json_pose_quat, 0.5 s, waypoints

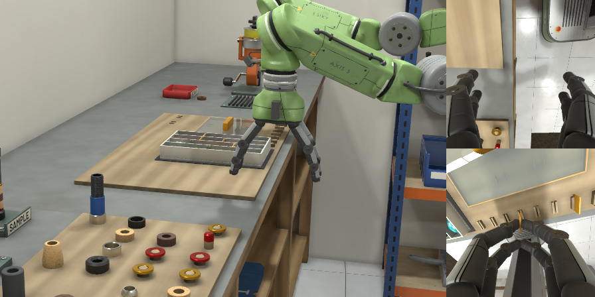R 457 -236 876, -10 16 -98, -37 -92 -11, 0, tips 19 -6 146, 18 7 146, -18 6 146, -18 -6 146. L 452 255 871, 0 0 -100, -99 10 0, 126, tips 18 74 147, 18 -74 147, -18 -74 146, -18 74 147. Base. Camera 428 1561 1262, 9 -96 -26, -99 -10 3
{"right": {"position": [0.457, -0.236, 0.876], "rotation": [0.068, -0.978, 0.186, 0.063], "gripper": 0.000, "thumb": [0.019, -0.006, 0.146], "index": [0.018, 0.007, 0.146], "middle": [-0.018, 0.006, 0.146], "ring": [-0.018, -0.006, 0.146]}, "left": {"position": [0.452, 0.255, 0.871], "rotation": [0.001, 0.670, -0.743, 0.000], "gripper": 0.126, "thumb": [0.018, 0.074, 0.147], "index": [0.018, -0.074, 0.147], "middle": [-0.018, -0.074, 0.146], "ring": [-0.018, 0.074, 0.147]}, "base": [0.000, 0.000, 0.000]}

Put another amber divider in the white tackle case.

{"right": {"position": [0.502, -0.099, 0.875], "rotation": [0.190, -0.865, 0.463, -0.021], "thumb": [0.019, 0.000, 0.144], "index": [0.018, -0.002, 0.142], "middle": [-0.018, -0.002, 0.142], "ring": [-0.018, 0.002, 0.142]}, "left": {"position": [0.452, 0.255, 0.870], "thumb": [0.018, 0.074, 0.146], "middle": [-0.018, -0.074, 0.147]}}
